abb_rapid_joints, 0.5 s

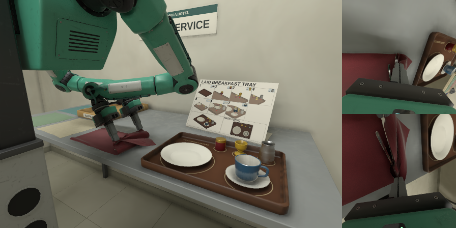R joints 55 3 -116 115 -117 109 -55, 210 -39 57, -1 -50 -87, -1 -87 50, 2. L joints 41 30 -85 115 -133 60 83, 362 -36 60, -1 -49 -87, 0 -87 49, 1. Torso joints 788. Base. Camera -258 -571 335, 84 49 -25, 50 -86 0
T_ROB_R: MoveAbsJ [55.0,3.1,-115.7,114.9,-116.6,108.7,-54.8], vmax, fine, tool0;
T_ROB_R: g_MoveTo 1.6;
T_ROB_L: MoveAbsJ [41.5,29.9,-85.5,115.2,-132.5,59.9,82.7], vmax, fine, tool0;
T_ROB_L: g_MoveTo 1.1;
Set_torso [787.8];
Set_base [0.0,0.0,0.0];

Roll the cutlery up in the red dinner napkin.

T_ROB_R: MoveAbsJ [56.9,-4.8,-120.2,105.7,-109.0,107.6,-53.9], vmax, fine, tool0;
T_ROB_R: g_MoveTo 0.0;
T_ROB_L: MoveAbsJ [38.0,35.7,-85.2,113.8,-130.2,47.2,75.2], vmax, fine, tool0;
T_ROB_L: g_MoveTo 0.0;
Set_base [0.0,0.1,0.0];
